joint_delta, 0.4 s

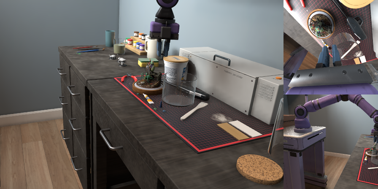R joints -24 65 -41 78 46 55 -96, 965 -55 156, -1 -1 -100, 93 -36 -1, 13. Camera 482 -889 358, 41 84 -36, 90 -42 5

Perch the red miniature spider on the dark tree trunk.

R500517510477505498480498
